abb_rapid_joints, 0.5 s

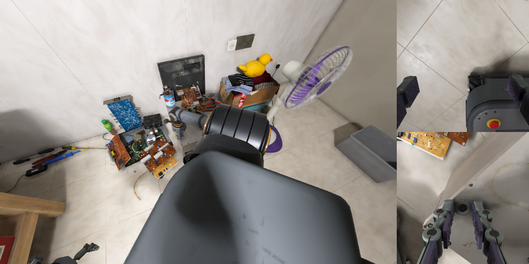R joints -2 39 73 41 -74 -11, 388 -483 19, 0 0 -100, 0 -100 0, 23. L joints 0 0 101 0 -101 0, 423 216 92, 0 0 -100, 0 -100 0, 106. Torso joints 384. Camera 79 -67 788, 22 -53 -82, -92 -39 0
T_ROB_R: MoveAbsJ [-2.0,39.1,72.6,40.8,-74.4,-11.4], vmax, fine, tool0;
T_ROB_R: g_MoveTo 23.1;
T_ROB_L: MoveAbsJ [0.1,-0.1,100.8,-0.1,-100.9,0.0], vmax, fine, tool0;
T_ROB_L: g_MoveTo 106.0;
Set_torso [384.0];

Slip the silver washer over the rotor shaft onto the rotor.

T_ROB_R: MoveAbsJ [-7.1,51.4,84.9,51.2,-77.8,3.3], vmax, fine, tool0;
T_ROB_R: g_MoveTo 20.6;
T_ROB_L: MoveAbsJ [0.0,-0.1,100.9,-0.1,-100.9,0.0], vmax, fine, tool0;
